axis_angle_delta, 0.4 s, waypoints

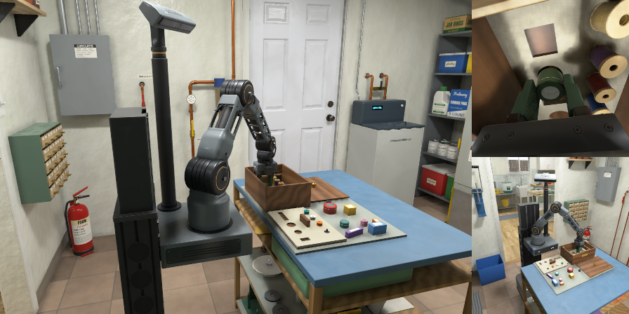R 374 314 64, 0 0 -100, 100 0 0, 38. Base. Camera -107 -965 561, 25 93 -26, 96 -26 -1

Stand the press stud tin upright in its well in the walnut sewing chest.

position: 0.0 0.0 -1.2; rotation: 0.33 0.69 -0.65 0.1; gripper: 0.0
base: 0.0 0.0 0.0
